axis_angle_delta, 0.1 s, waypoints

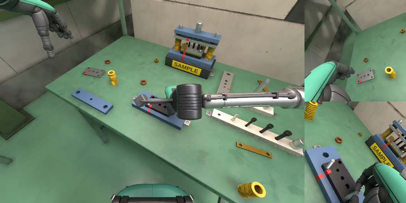R 415 -62 65, 6 0 -100, 100 -2 6, 0, tips 17 35 106, 19 55 108, 6 45 62, -10 43 56, -22 42 50. L 519 282 261, -1 0 -100, -100 0 1, 96, tips 15 12 123, 21 -106 124, 4 -106 125, -13 -107 122, -28 -104 102. Base. Head 0 44. Camera 139 0 459, 62 0 -79, 0 -100 0

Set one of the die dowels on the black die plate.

right position: 0.0 0.0 0.5; gripper: 0.2; thumb: 0.0 -0.1 0.0; index: 0.0 0.1 0.0; middle: 0.0 0.0 0.0; ring: 0.0 0.0 0.0; little: 0.1 -0.1 0.1
left position: 0.0 0.0 0.1; rotation: 0.30 -0.95 0.07 0.5
base: -0.1 0.0 0.0
head: -0.3 0.0
